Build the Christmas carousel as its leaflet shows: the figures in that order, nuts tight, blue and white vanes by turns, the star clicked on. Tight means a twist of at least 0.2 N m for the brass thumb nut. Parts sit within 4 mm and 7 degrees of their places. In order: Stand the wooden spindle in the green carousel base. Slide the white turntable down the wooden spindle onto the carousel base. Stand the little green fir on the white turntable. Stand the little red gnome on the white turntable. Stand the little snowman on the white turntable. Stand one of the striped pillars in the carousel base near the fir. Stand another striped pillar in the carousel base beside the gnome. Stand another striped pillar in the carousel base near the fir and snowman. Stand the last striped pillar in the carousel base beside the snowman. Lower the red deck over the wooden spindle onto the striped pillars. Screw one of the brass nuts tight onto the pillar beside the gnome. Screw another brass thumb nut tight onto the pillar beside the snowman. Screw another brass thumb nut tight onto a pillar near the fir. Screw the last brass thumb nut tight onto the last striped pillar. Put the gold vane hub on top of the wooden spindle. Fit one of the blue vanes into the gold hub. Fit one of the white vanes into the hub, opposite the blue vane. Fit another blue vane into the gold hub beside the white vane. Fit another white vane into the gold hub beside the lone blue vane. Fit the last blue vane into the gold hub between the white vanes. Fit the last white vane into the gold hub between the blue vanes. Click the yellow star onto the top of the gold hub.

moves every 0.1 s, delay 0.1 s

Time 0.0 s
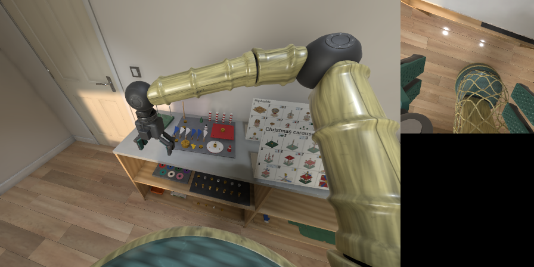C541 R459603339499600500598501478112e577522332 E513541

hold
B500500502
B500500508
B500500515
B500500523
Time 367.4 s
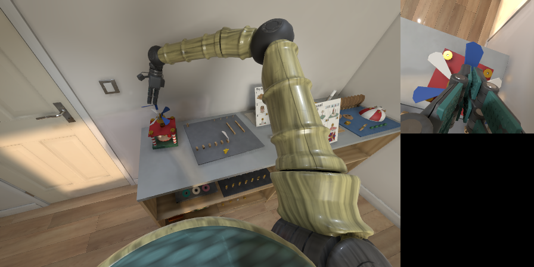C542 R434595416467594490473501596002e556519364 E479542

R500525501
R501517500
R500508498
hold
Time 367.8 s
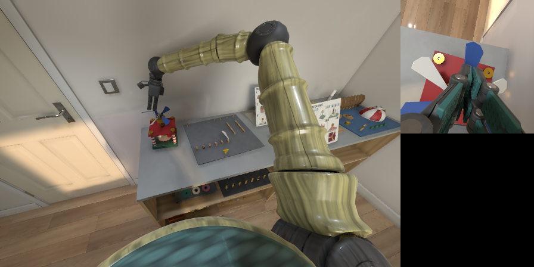C542 R432605416467594493481500598002e554521365 E479542

hold
hold
R501501498501501502500
R502503496501501504500
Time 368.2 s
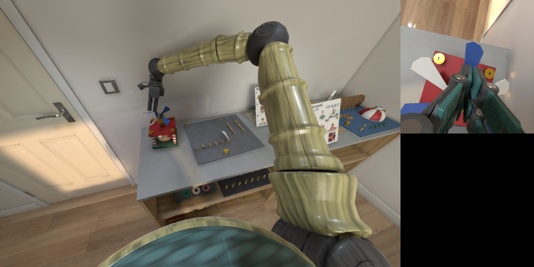C542 R432606416466594494481500598002e555521365 E479542

R502504497
R501505499
R499505501
R499504500
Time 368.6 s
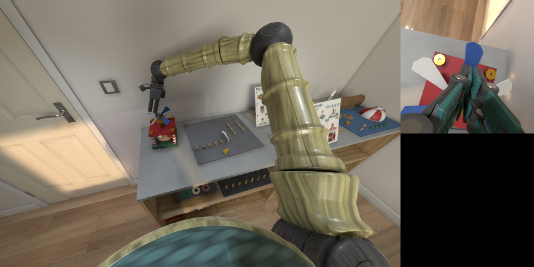C542 R433607415463593495482499598002e557521365 E479542

hold
hold
hold
hold
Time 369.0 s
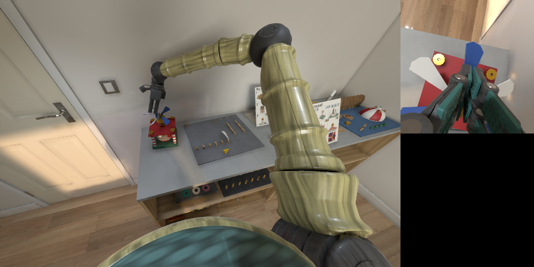C542 R433609415463593495482499598002e556522366 E479542

R499504500
R499509500500500499500
R500510500
R500507500
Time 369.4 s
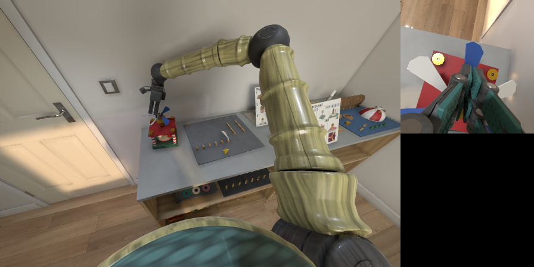C542 R432611415464593494482499598002e556523366 E479542

R500503499
R500501499
hold
hold
hold
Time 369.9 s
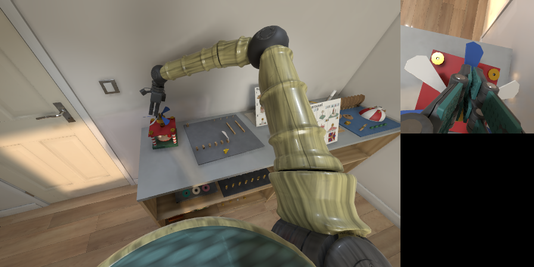C542 R432612415464593495482499598002e555523366 E479542

R500500500500500500510
R500500500500500500503
hold
R500499500
R500496500500499500500
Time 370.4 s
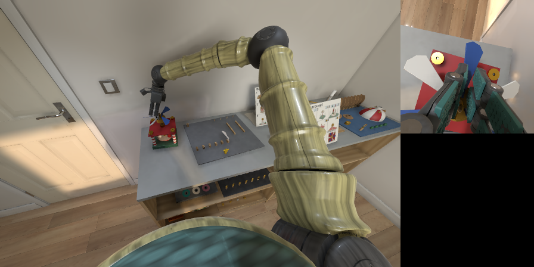C542 R433613415464593495482499598008e556523366 E479542

R503483499500495500500
R509472499500489500510
R519475498500478500500
R528486498500467499500
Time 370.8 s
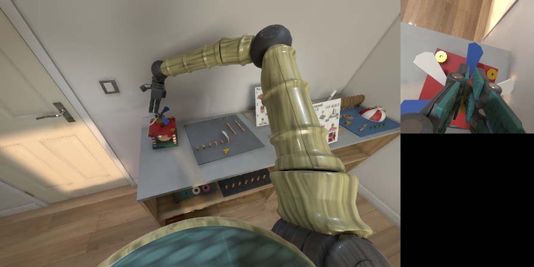C542 R435606415465593492474499597009e558522366 E479542

R531498499500463499500
R531505498500462500500
R532509497500461500500
R532510498500461499500
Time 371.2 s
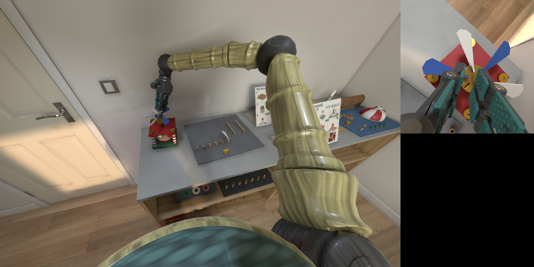C542 R447603414474594477429498571018e565530369 E479542

R532512498500462499500
R531512498500462499500
R532513498500462499500
R533512498500462499500
